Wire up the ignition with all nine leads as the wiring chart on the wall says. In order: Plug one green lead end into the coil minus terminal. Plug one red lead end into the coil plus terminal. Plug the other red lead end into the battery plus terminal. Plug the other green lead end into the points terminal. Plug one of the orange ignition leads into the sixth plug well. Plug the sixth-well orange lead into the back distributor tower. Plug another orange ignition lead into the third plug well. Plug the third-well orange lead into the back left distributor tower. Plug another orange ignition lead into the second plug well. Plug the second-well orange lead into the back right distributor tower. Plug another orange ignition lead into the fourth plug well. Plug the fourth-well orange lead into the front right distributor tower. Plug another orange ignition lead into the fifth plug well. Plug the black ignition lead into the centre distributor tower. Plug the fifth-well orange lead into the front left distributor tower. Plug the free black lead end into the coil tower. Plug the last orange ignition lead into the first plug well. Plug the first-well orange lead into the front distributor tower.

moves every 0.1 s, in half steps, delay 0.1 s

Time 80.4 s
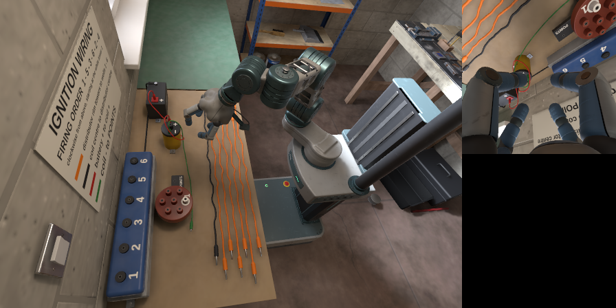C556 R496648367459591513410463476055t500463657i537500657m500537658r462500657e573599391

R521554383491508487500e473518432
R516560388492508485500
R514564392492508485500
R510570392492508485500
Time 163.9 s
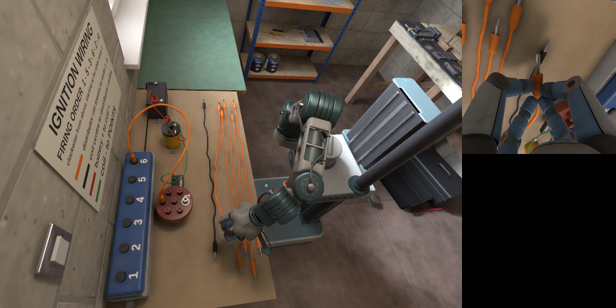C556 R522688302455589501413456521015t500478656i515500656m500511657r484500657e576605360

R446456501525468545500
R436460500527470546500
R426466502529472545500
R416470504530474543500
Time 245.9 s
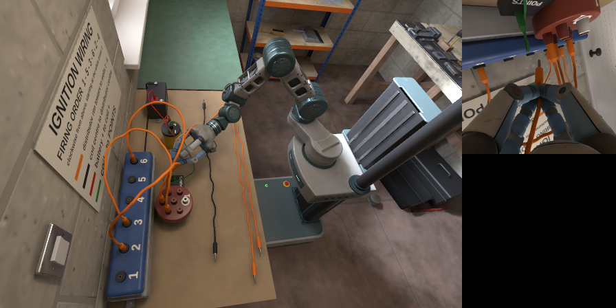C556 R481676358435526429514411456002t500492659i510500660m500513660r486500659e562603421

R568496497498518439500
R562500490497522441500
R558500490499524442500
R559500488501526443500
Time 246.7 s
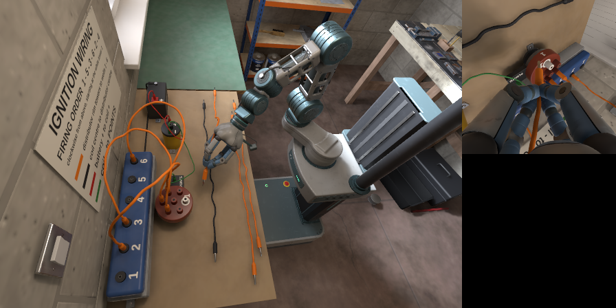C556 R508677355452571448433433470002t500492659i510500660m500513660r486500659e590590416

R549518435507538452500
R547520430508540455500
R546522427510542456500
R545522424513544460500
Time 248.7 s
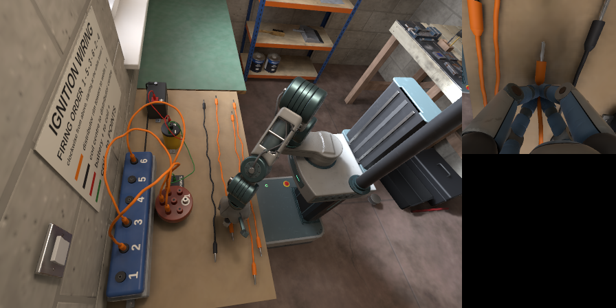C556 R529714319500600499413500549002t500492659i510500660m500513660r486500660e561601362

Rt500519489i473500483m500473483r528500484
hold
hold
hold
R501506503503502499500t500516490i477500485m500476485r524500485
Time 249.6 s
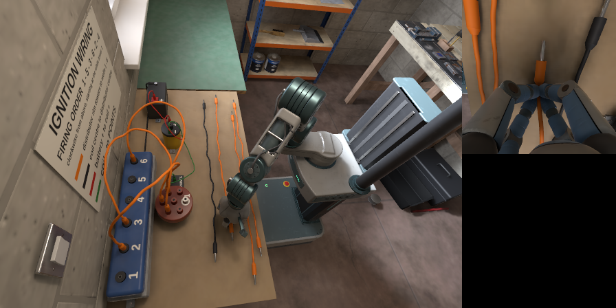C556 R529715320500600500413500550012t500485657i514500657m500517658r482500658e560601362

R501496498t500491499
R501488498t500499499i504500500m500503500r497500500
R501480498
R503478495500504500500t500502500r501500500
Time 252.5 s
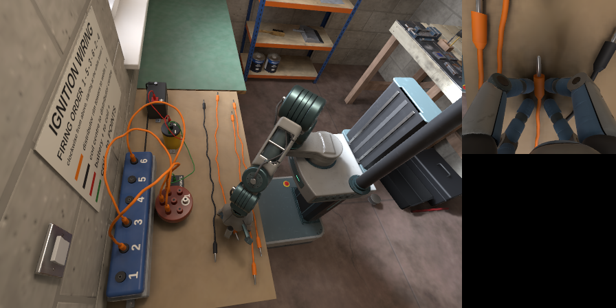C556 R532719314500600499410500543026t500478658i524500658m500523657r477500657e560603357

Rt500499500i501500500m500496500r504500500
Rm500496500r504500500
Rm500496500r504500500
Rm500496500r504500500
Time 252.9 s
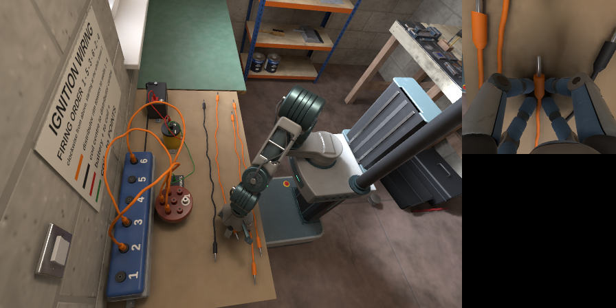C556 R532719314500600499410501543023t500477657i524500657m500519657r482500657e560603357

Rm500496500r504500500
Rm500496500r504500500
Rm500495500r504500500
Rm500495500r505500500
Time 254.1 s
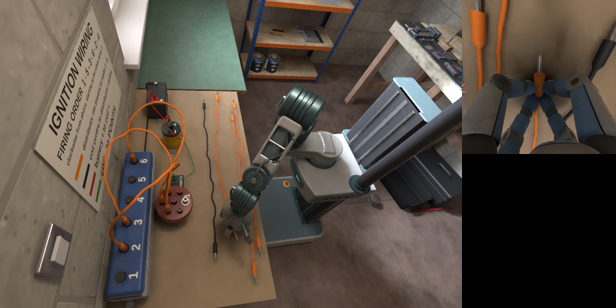C556 R531719315500600500410500543013t500481656i520500656m500513659r487500659e560603357

R503502499t500518490r536500475
R502478501497494501500
R499450506492486507500
R491422527486474515500
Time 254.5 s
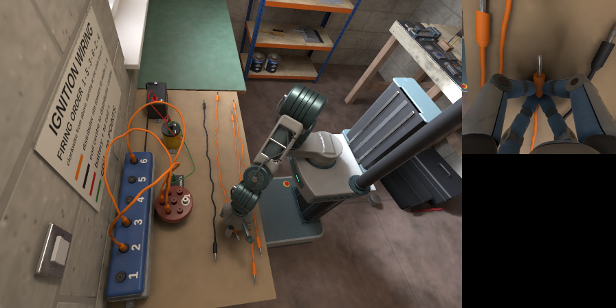C556 R532714315498600497408499539013t500481655i519500656m500513659r487500659e563600361

R481410549481462522500
R469408569480454528500
R459414580480454533500
R453420588482454533500
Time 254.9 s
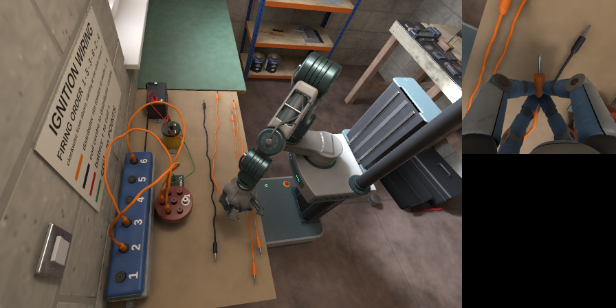C556 R525696327482596480402484511013t500481655i519500656m500513659r487500659e574591386

R450426591485454535500
R446432589488456539500
R443438586489458541500
R440442584491460542500
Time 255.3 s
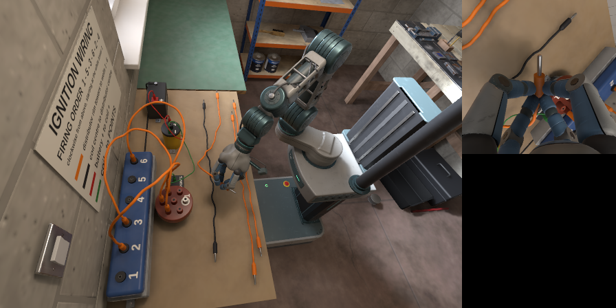C556 R514681345466586463411458484013t500481655i519500656m500513659r487500659e586590408

R437446581492460545500
R436450573493462548500
R436456564494464548500
R435462557498466550500
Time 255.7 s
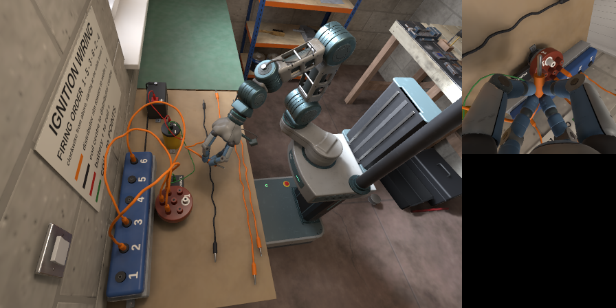C556 R501670360452570447436431466013t500481655i519500656m500513659r487500659e590590417

R432466549499468553500
R430470540498472555500
R432474531500474555500
R431480520502478556500
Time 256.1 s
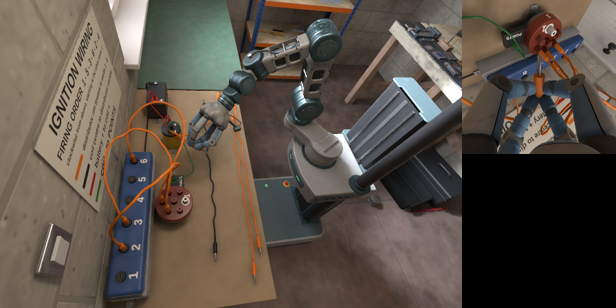C556 R486663368442550436475414456013t500481655i519500656m500513659r487500659e580592422

R429484508502480556500
R429490495503482559500e422544520
R428496483504486560500e418556514
R430502466504490560500
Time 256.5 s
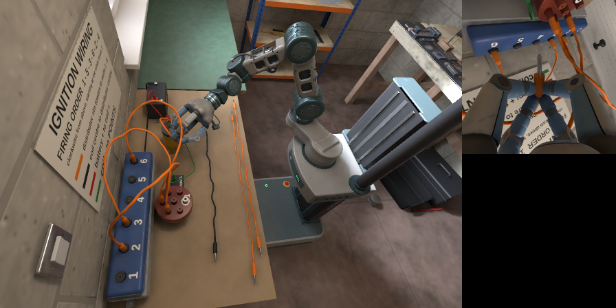C556 R471660368435526429517413453013t500481655i519500656m500513659r487500659e564601426

R429508448504492560500
R426518427503494553500
R427526412503498544500
R434532397503500526500
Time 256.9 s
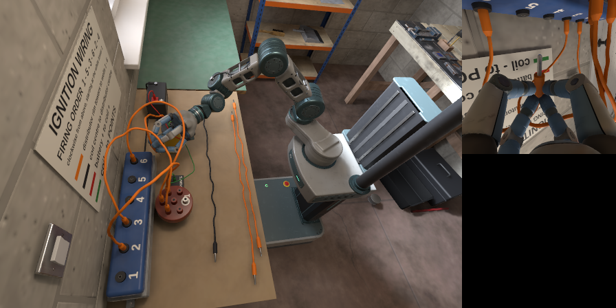C556 R456662355433503426549427453012t500481655i519500656m500513659r487500659e545616421

R443538388
R452542388499500502500
R457546395
R467548417
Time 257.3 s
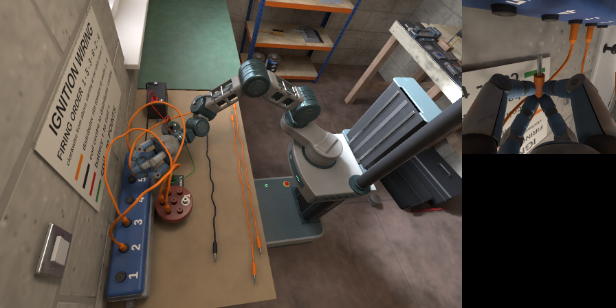C556 R445670334433499426553429453012t500481655i519500656m500513659r487500659e533627405

R479542441
R491526469
hold
hold
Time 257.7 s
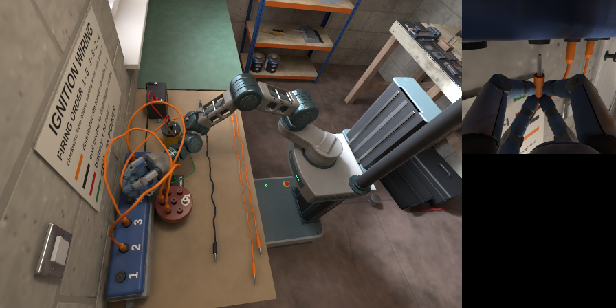C556 R442676326433499426552429453012t500481655i519500656m500513659r487500659e530631399

R501498498
hold
hold
R495504496497500507500
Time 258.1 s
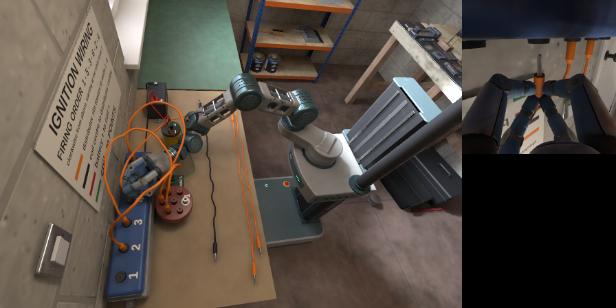C556 R442676326432500426552429453012t500481655i519500656m500513659r487500659e530631399

R492506489492500512500
R494510490493500510500
R497508496
R502508501
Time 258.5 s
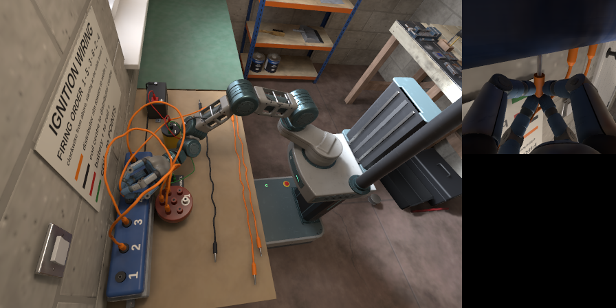C556 R441677325433493426556431455012t500481655i519500656m500512659r487500659e528638398

R499508502
R500512500
R500512500
R501512498
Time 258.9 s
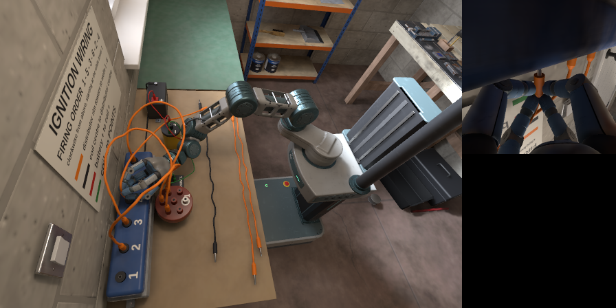C556 R441680325433493426556431455012t500481655i519500656m500512659r487500659e527639398

R500510500
hold
hold
hold
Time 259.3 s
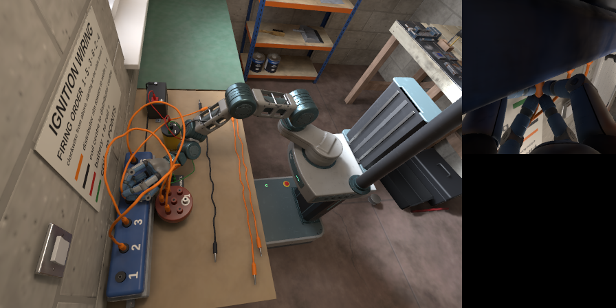C556 R441681325433493426557431455012t500481655i519500656m500512659r487500659e527641398

R501506498
R501510498503500499500
R500512500
R500516500504500497500
hold
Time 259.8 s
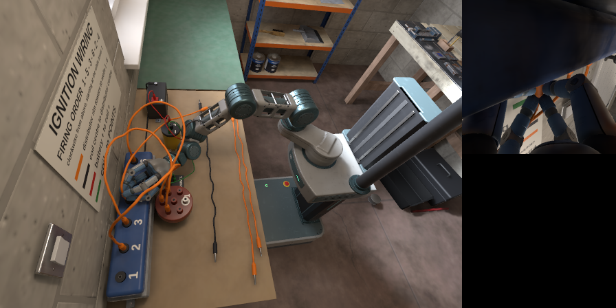C556 R441682325433493426557431455012t500481655i519500656m500512659r487500659e527641398

hold
R501518498
R499520497504500495500
R499522497
hold
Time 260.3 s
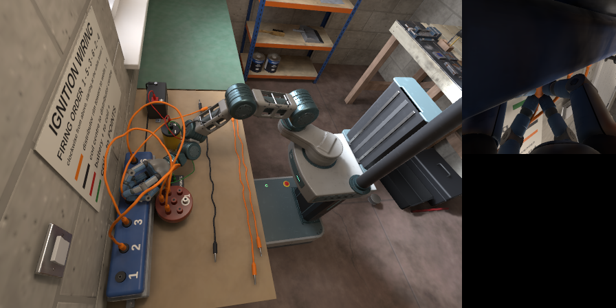C556 R441682325432493427556431455012t500481655i519500656m500513659r487500659e527641398

hold
R500512500t500516492i475500485m500468478r534500477
R500502500t500508496i485500492m500483487r518500487
R500500500t500498500i499500499m500503496r498500496
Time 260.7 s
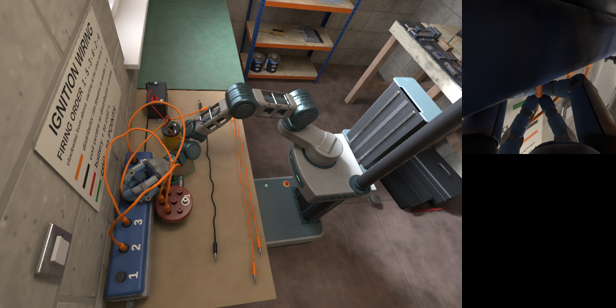C556 R441682325432494426556431454013t500481656i519500656m500513659r486500659e527640398

R501500498504500497500t500494502i505500502m500512499r489500499
R499500497505498494500i505500502m500513500r488500500
R499500497509498491500t500495502i505500502r489500501
R498498499510498489500i504500501m500504500r496500500
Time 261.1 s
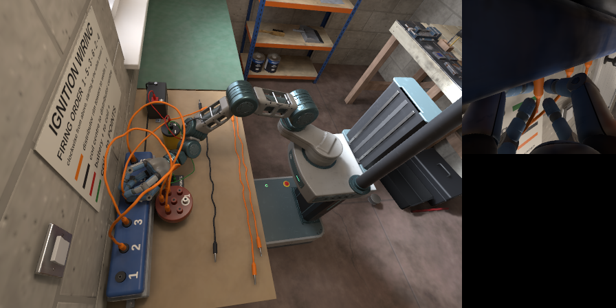C556 R440682325433500426553430452031t500475657i524500657m500525657r475500657e528636398

R500494500510498489500i501500500
R500494500511498492500t500501500m500499500r501500500
R500494500511500492500i499500500r501500500
R500494500511500490500r501500500
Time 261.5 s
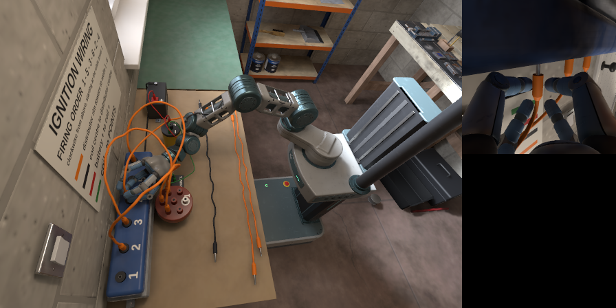C556 R441681325434509426549430448032t500474658i525500658m500525657r475500657e529630398

R500494500510498489500r501500500
R500496500510498489500t500502499
R500496500511498490500
R501494498511498490500
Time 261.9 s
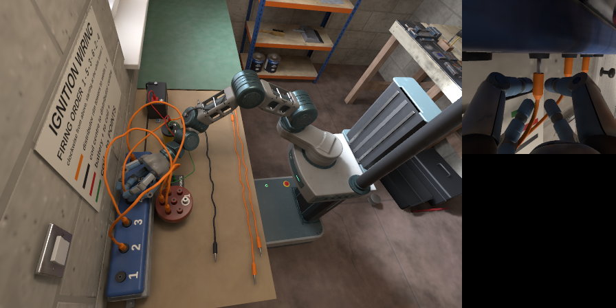C556 R441681325436520426545431443031t500475658i525500658m500525657r476500657e531625397

R500494500509498491500
R500498500505500494500
R500498500504500497500
hold
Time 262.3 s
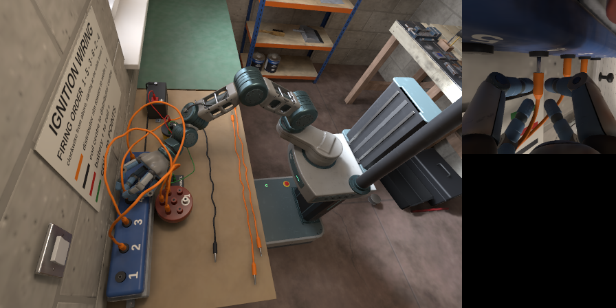C556 R441680325437526427542432440030t500475657i525500658m500525657r476500657e532623397

R500500500
hold
R500498500r500500501
R501494503498500499500
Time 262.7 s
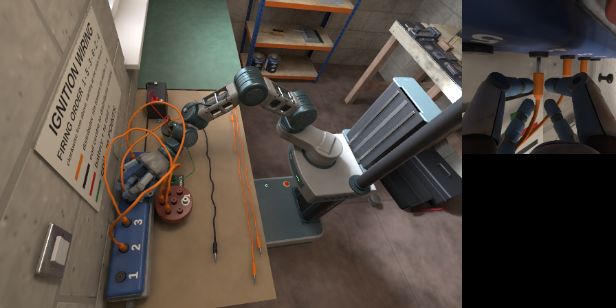C556 R441680325437526426542432440030t500475657i525500658m500525657r476500657e532623397

R501494503496500500500t500501500
Rr499500500
hold
hold
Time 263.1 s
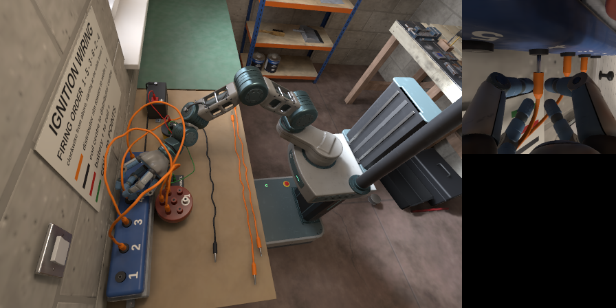C556 R441679325437524426542431442030t500476657i525500658m500525657r475500658e532623397

Ri497500500m500498501r503500500
Ri494500500m500496501r506500500
Rm500495500
Ri494500500m500494500r506500500
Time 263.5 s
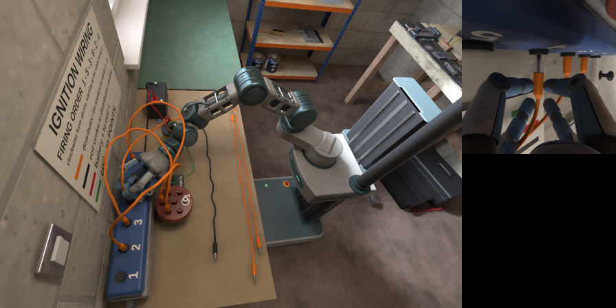C556 R441679325437524426542431442027t500476657i521500658m500522658r480500658e532623397

Ri499500499m500494499r506500499
Rm500494500r507500499
Rm500495500r507500499
Rm500495500r507500499
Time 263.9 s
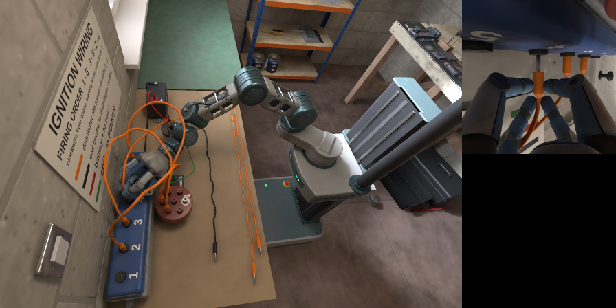C556 R441679325437524426542430442021t500476657i522500658m500516658r483500659e532623397

Rm500494500r508500499
Rm500493499r504500498
Ri499500500m500492499
Rt500506498i490500496m500487494r515500493
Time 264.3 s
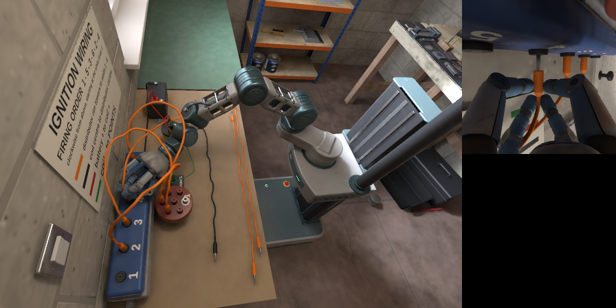C556 R441679325437524426542430442019t500476657i522500658m500514660r484500660e532623397

Rt500513494i480500490m500478486r525500486
Rt500513494i479500489m500476485r527500485
Rt500514493i477500487m500474483r529500483
R500498500503500499500t500516492i474500484m500471480r533500479
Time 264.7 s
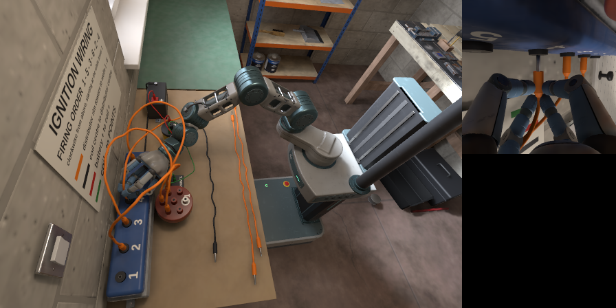C556 R441679325437525426542430442013t500480656i518500657m500512659r486500659e532623397

R499498497504500500500t500519490i470500481m500467476r537500475
R499504497t500521488i466500477m500463471r540500471
R500512500t500523486i463500473m500460467r543500466
R500516500t500525484i462500471m500458464r545500463
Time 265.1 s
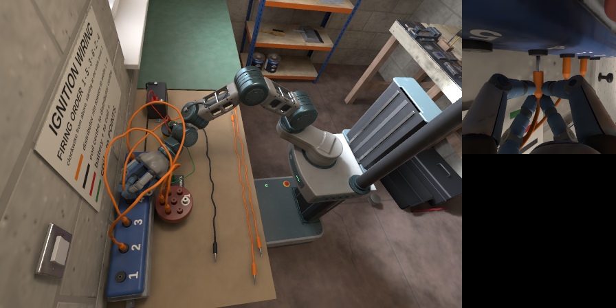C556 R441680325438526426542431440012t500481655i517500656m500511658r486500659e532623397

R500518500t500524485
R498522499503500499500
R498526499504500497500
R498522499504500497500
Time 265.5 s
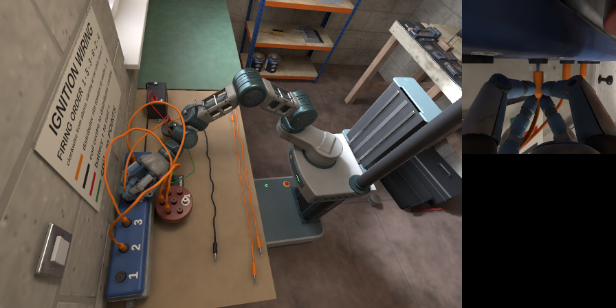C556 R441683325437526426542432440011t500481655i517500656m500511658r486500659e531624396

R498530499
R498534499
R498540499
R498528499
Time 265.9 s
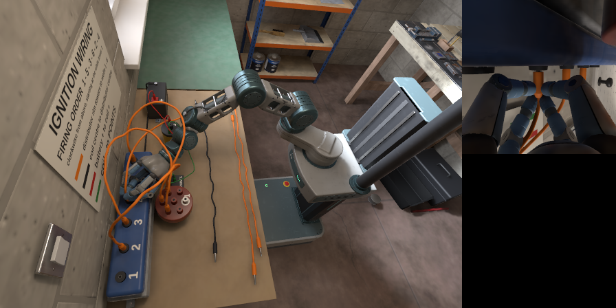C556 R441686325438526427542432440011t500481655i517500656m500511658r486500659e530626396

hold
hold
hold
hold
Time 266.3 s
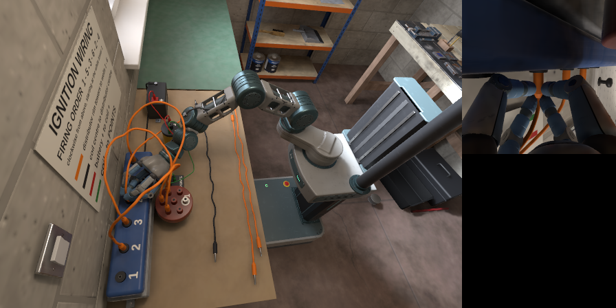C556 R441686325437526426542432440011t500481655i517500656m500511658r486500659e530626396

hold
R498512499t500523486i464500473m500460466r544500465
R500502500t500514492i476500484m500474479r529500479
R501498498t500501499i496500497m500499494r504500494
R500498500t500493502i508500501m500514499r489500499
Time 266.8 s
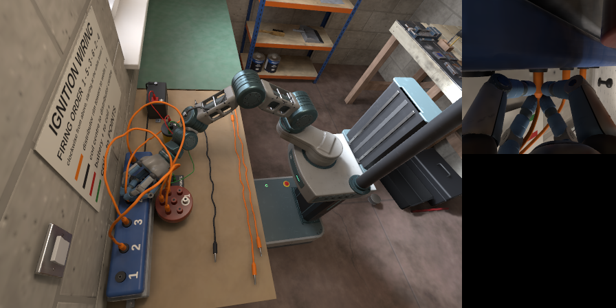C556 R441685325438528427541432439013t500480655i518500656m500512657r485500657e531625396

R502496501t500493503i509500502m500516500r487500500
R505492507t500493503i509500502m500515501r487500501
R519486525t500495502i505500501m500506501r490500500
R534478550t500498500i501500500m500501500r493500500
